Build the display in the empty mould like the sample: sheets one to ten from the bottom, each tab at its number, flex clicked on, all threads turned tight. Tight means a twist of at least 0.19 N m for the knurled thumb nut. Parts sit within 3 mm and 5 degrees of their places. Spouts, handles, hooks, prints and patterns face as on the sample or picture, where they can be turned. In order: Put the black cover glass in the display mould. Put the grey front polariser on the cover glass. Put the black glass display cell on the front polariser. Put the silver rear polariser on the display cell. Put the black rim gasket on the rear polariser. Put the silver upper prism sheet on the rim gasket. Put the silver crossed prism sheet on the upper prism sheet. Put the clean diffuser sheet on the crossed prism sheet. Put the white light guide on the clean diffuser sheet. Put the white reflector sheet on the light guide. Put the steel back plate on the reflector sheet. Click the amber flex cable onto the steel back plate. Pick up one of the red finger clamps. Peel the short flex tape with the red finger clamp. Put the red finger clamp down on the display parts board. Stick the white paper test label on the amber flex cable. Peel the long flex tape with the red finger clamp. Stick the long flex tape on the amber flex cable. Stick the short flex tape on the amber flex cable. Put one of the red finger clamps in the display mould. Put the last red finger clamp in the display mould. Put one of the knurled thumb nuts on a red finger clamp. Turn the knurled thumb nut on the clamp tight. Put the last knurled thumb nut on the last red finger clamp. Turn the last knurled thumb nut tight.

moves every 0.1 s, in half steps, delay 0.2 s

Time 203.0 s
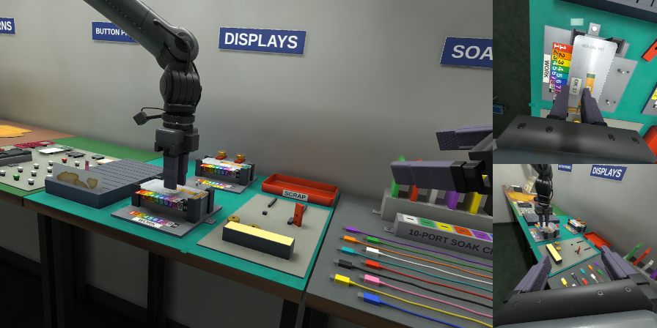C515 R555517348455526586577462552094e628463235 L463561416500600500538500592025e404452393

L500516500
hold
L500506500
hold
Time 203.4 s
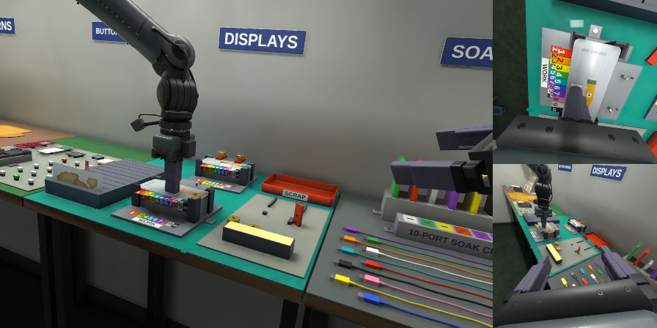C515 R555517348455526586577462552094e628463235 L461565416500600500538500592000e405453393

hold
L510486500500508498536
L521468501499516496500
L533470502497526495500
L541486500497534495500e520498522
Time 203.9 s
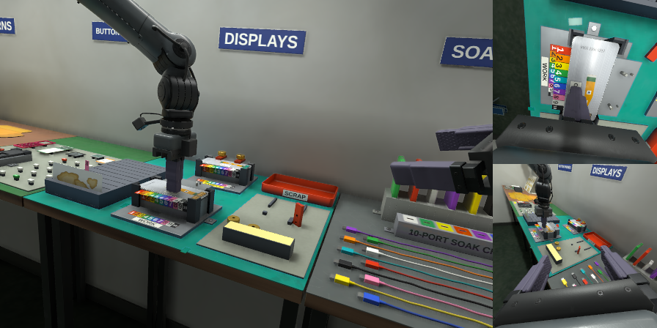C515 R555517348455526586577462552094e628463235 L462564416500600500541500591000e405453393

L548496501497536495500
L547498499495536495500
L545500499493536496500
L543500500493534496500
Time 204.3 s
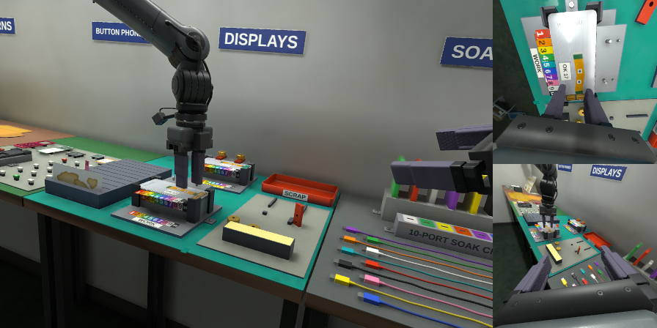C515 R555517348455526586577462552094e628463235 L471560417504600497561500580036e408452397

L543500500493534496500
L546500501495536495500
L546498501495536495500
L543500500493536496500
